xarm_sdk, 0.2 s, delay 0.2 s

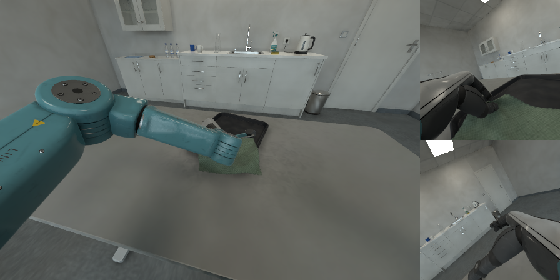R 628 -281 355, 74 62 -26, 64 -77 0, 96, tips 15 -12 123, 21 106 124, 4 106 125. L 737 103 47, 63 -2 -78, -56 -71 -43, 0, tips 16 -40 124, 16 -55 125, 6 -45 65. Camera 287 20 357, 79 18 -59, 22 -97 0
right.set_servo_cartesian([627.7, -281.1, 355.5, -179.1, -74.6, 39.2])
right.set_gripper_position(850)
right.move_thumb(15.0, -12.0, 123.1)
right.move_index(21.2, 105.6, 124.2)
right.move_middle(4.0, 106.3, 125.3)
left.set_servo_cartesian([736.6, 102.9, 46.7, -150.9, -27.3, -52.6])
left.set_gripper_position(0)
left.move_thumb(15.6, -39.9, 123.6)
left.move_index(16.2, -55.2, 125.0)
left.move_middle(6.4, -44.8, 64.5)

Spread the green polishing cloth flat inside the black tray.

right.set_servo_cartesian([627.7, -281.3, 355.4, -179.1, -74.6, 39.1])
left.set_servo_cartesian([789.4, 108.6, 47.0, -150.9, -27.1, -65.4])
left.set_gripper_position(4)
left.move_thumb(16.6, -50.1, 120.7)
left.move_index(18.2, -45.0, 121.1)
left.move_middle(6.4, -45.3, 63.2)
